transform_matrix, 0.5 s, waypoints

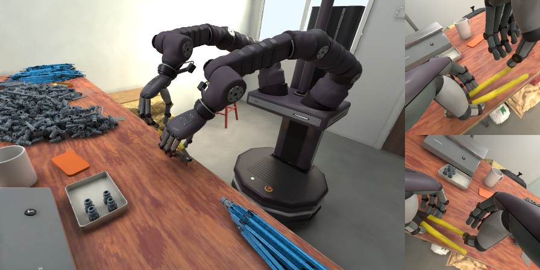R 840 -72 92, -1 13 -99, 100 -5 -2, 18, tips 15 26 139, 21 59 141, 4 58 141, -13 59 136, -27 62 121. L 838 19 41, -5 -31 -95, -98 22 -2, 33, tips 16 -14 139, 21 -63 141, 4 -61 141, -13 -58 136, -27 -58 121. Camera 1142 476 391, -58 -65 -49, -76 65 3
right matrix: 0.055 0.998 -0.013 0.840 0.990 -0.053 0.132 -0.072 0.131 -0.021 -0.991 0.092; gripper: 0.018; thumb: 0.015 0.026 0.139; index: 0.021 0.059 0.141; middle: 0.004 0.058 0.141; ring: -0.013 0.059 0.136; little: -0.027 0.062 0.121
left matrix: -0.216 -0.975 -0.047 0.838 -0.926 0.219 -0.308 0.019 0.311 -0.023 -0.950 0.041; gripper: 0.033; thumb: 0.016 -0.014 0.139; index: 0.021 -0.063 0.141; middle: 0.004 -0.061 0.141; ring: -0.013 -0.058 0.136; little: -0.027 -0.058 0.121

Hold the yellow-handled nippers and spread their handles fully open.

right matrix: 0.055 0.998 -0.011 0.845 0.989 -0.053 0.138 -0.064 0.137 -0.019 -0.990 0.083
left matrix: -0.212 -0.976 -0.060 0.836 -0.898 0.218 -0.382 0.013 0.386 -0.027 -0.922 0.038; gripper: 0.018; thumb: 0.016 -0.033 0.136; index: 0.020 -0.052 0.137; middle: 0.004 -0.056 0.139; ring: -0.013 -0.056 0.135
